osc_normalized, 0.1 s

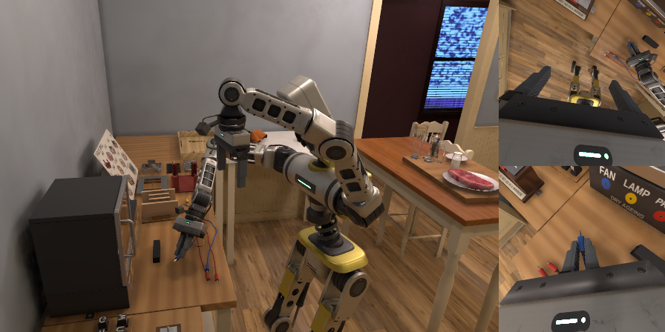R 524 -133 88, 55 43 -71, 62 -79 0, 12. L 461 144 491, 0 0 -100, 0 -100 0, 110. Base. Camera 825 921 858, -44 -82 -37, -89 46 3

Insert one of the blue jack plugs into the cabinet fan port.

[0.109, 0.075, -0.031, -0.002, 0.001, -0.226, 1.00, 0.000, 0.000, 0.000, 0.000, 0.000, 0.000, -1.00, 0.000, 0.000, 0.000]
